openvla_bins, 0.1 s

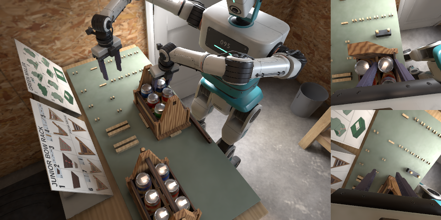R -253 -179 1117, -1 62 78, 65 -59 48, 73. L -23 -122 1155, -14 41 90, 87 -39 31, 64. Base. Camera 967, 0 -62 -78

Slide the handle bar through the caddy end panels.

128 128 128 128 128 128 146 129 121 119 128 128 128 128 128 128 128
